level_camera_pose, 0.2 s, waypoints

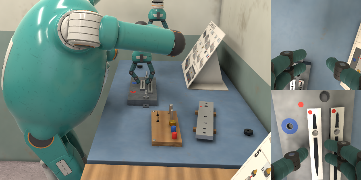R 40 481 1456, 5 100 1, 100 -5 -3, 24, tips 0 -20 145, 12 21 147, -12 21 146. L 113 331 1697, 1 100 0, 100 -1 7, 30, tips 0 24 145, 12 -22 147, -12 -22 147. Base. Camera 533, 1 34 94, 100 -2 0
R510620614505600501600495497024t500500500i500500500m500500500 L528583674501600500600499507030t500500500i500500500m500500500 B500500500

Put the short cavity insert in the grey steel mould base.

R511613610504600500599496489025 L528583674501600500600499507029t500500501i500499500m500499500
